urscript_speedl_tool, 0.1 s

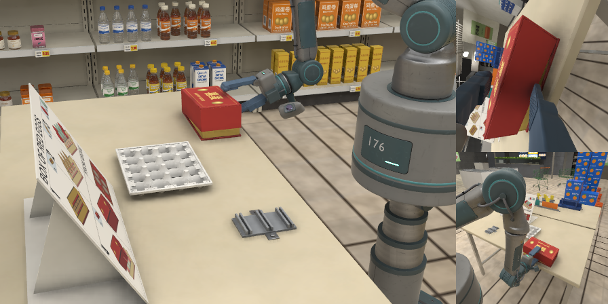R 29 643 1611, -87 41 -28, 40 91 11, 69. Base. Camera 673, 1 43 90, 100 -2 0

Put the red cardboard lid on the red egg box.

speedl(in_tool([-0.071, 0.011, -0.002, 0.00, 0.00, 0.00]), a=5)
rq_move(41)
set_base([0.000, 0.000, 0.00])
